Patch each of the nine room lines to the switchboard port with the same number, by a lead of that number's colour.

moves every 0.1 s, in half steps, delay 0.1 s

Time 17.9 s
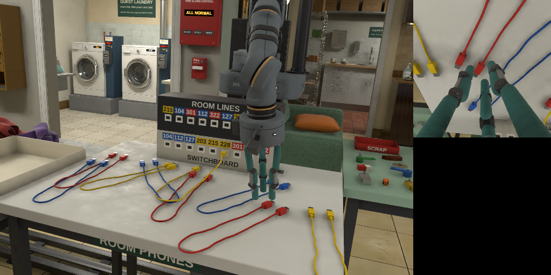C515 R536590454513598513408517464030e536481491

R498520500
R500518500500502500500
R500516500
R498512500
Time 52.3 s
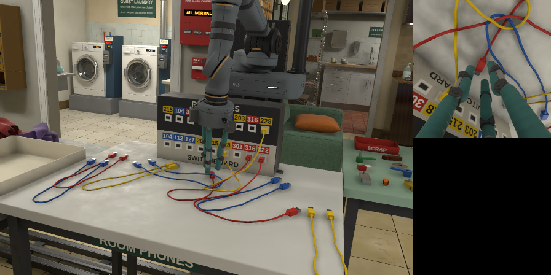C515 R505592504498599514467512407030e515462507

R500514500
R500510500
R500508498
R500504492
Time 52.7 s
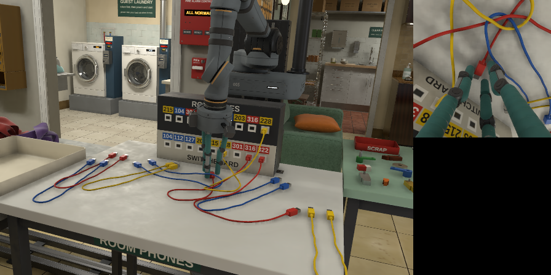C515 R505596504498599514466512407030e514465505

R502502484
R502500480
R502500480
R501500488
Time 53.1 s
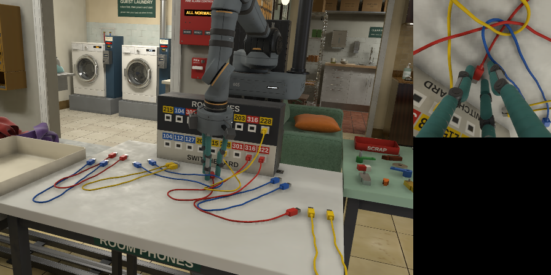C515 R506596500498599514466512407030e515466504

hold
hold
hold
R502500500
R504500501500500500480
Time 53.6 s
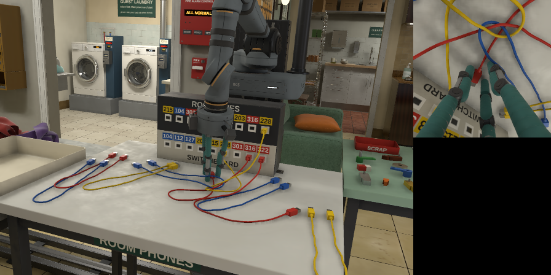C515 R505596499498599514466512407030e515466504

R504500501500498500500
R502500500500494500500
hold
hold
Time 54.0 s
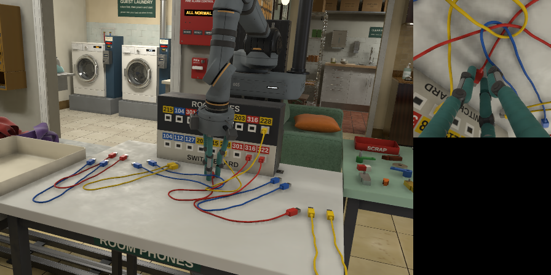C515 R506596499498599514468512406022e516466504

hold
hold
hold
hold
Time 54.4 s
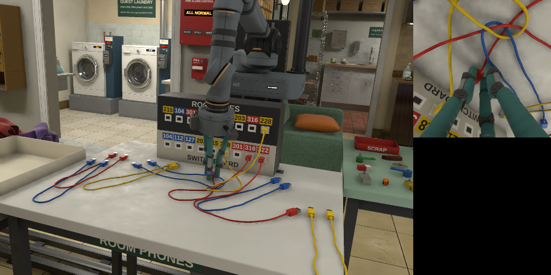C515 R506596499498599514468512406019e516466504

hold
R502478498
R506454499500502500500
R514430501502506498500
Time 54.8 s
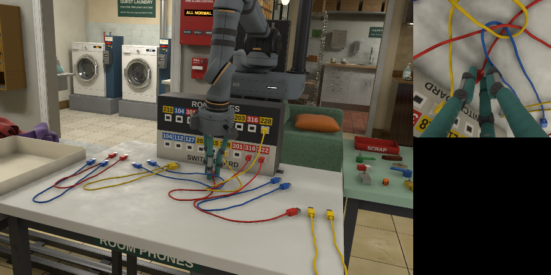C515 R506594499498599513468512406019e516464504

R522416503502512498500
R524408503502516498500
R526406504502518498500
R530406503502518498500
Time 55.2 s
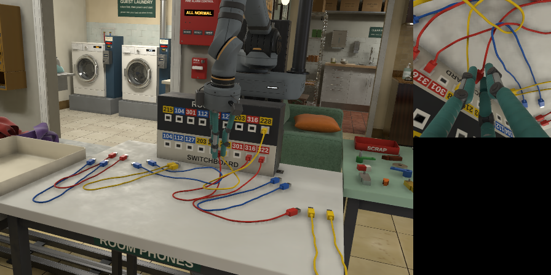C515 R510577499499599514461512409019e523451513

R538412503503516497500
R552436504503514497500
R567464505502510498500
R564496506
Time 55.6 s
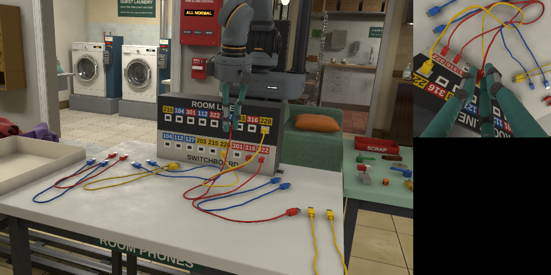C515 R518558500502599514450513414019e532440525

R554516506502502500500
R533524509
R516520512
R506510508
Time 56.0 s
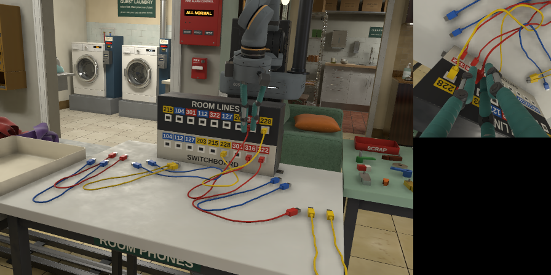C515 R530561502502599516448514416019e539440524

hold
hold
R500500500
hold
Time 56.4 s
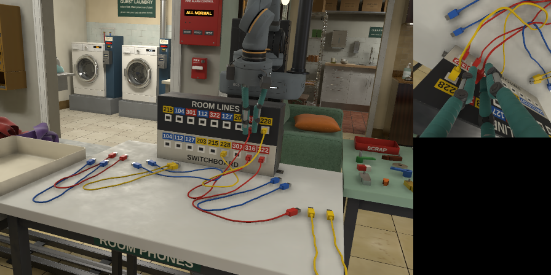C515 R531561503502599516448514416019e539440524

hold
hold
R501502504
R502502509
R504500511
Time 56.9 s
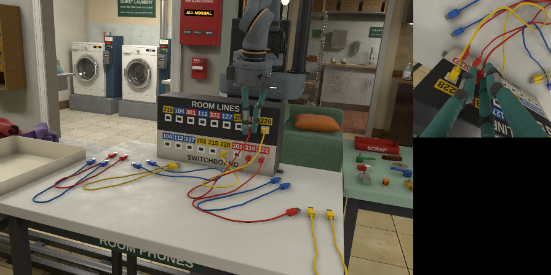C515 R531562503502599516448514416019e539440524

R504498511
R504500511
R504500511500498500500
R506500510500496500500
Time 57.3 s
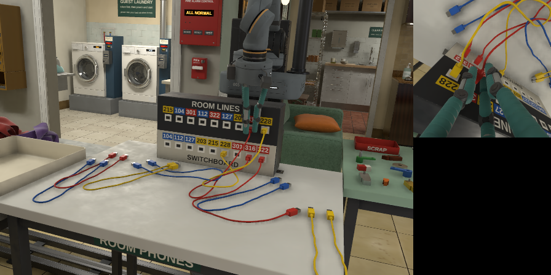C515 R532562506502599515448514416019e540439526

R506500512
R507500516
R507500516
R506500518502500498500
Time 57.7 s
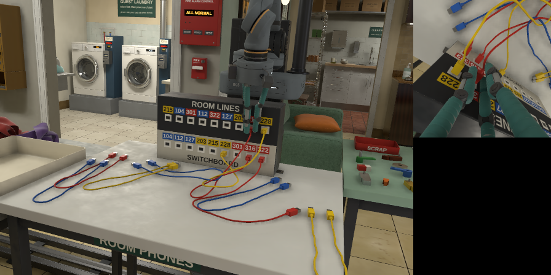C515 R532562507501599514450513414019e541438527

R509500523
R509500525
R510500527
R510500529
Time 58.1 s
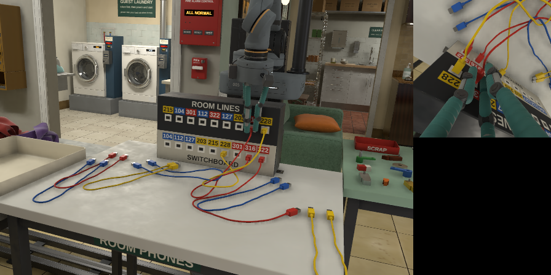C515 R532561508501599513450511414018e541438529

R511502531
R511500531
R513500532
R513500534
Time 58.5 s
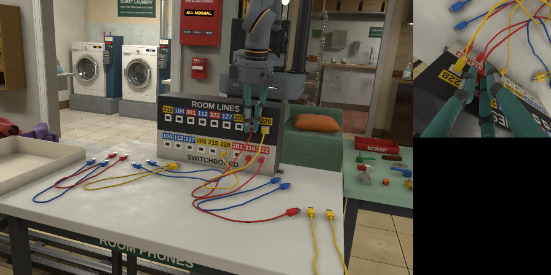C515 R533562508501599512450511414018e542437530

R514500536
R515500540
R517500543
R503496507500500500500
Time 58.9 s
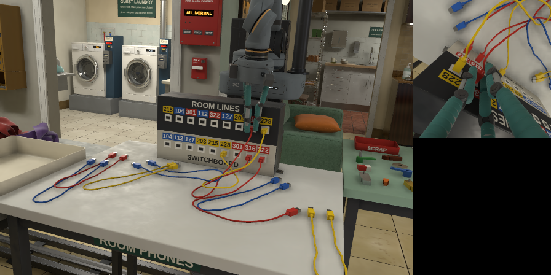C515 R533561508500599511450509414018e542437531

hold
hold
hold
hold
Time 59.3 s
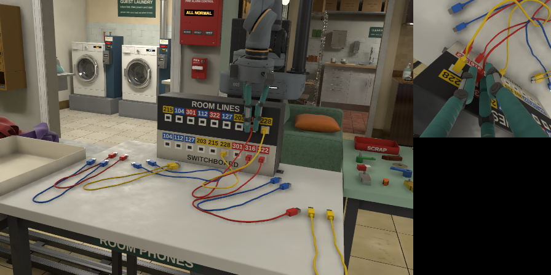C515 R533561508500600510451509413018e542437530

hold
R500498500
R499498496
hold
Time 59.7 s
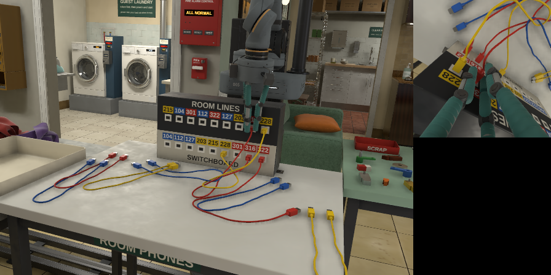C515 R533561508500599510450509414018e542437530

hold
hold
hold
R500500500500500500500
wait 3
R500500500500500500510
R500500500500500500508
